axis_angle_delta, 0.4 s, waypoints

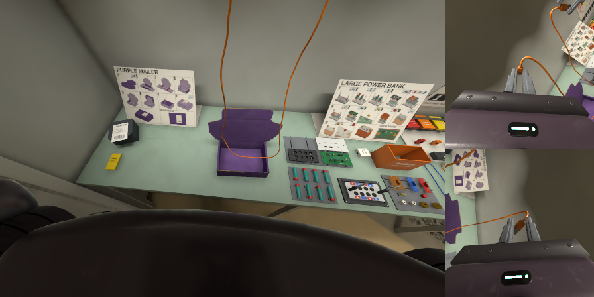R 436 -157 724, 78 54 -31, 39 -5 92, 24. L 427 59 722, 84 -52 -16, -46 -51 -73, 10. Base. Head 6 58. Camera 122 6 696, 52 5 -85, 10 -100 0

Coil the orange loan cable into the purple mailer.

right position: 0.1 1.0 0.0; rotation: -0.68 0.01 -0.73 0.7; gripper: 0.0
left position: 0.0 0.2 0.1; rotation: 0.46 0.85 0.26 1.9; gripper: 0.0
base: 0.0 0.0 0.0
head: -0.1 0.0
